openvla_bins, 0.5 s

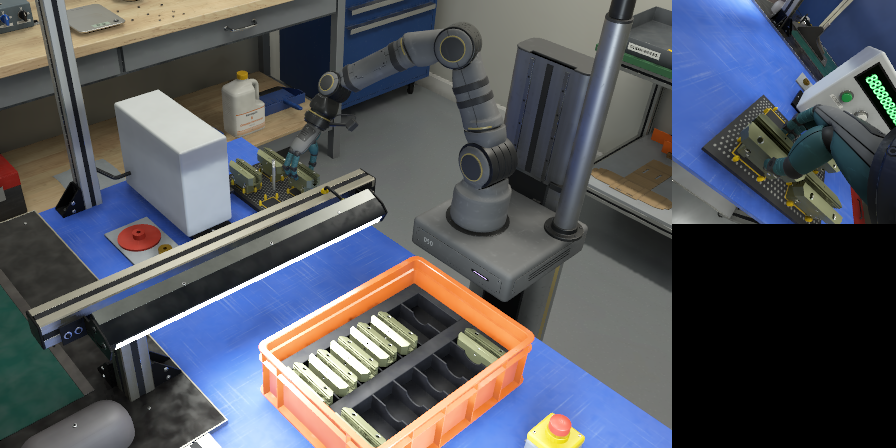R -80 -126 1804, -3 80 60, -76 38 -53, 35, tips 13 16 105, 18 64 105, 4 64 105. Base. Camera 1051, 3 -80 -59

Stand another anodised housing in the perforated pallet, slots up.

126 138 133 129 126 128 63 128 128 128 128 128 128 128 128 128 128 128 128
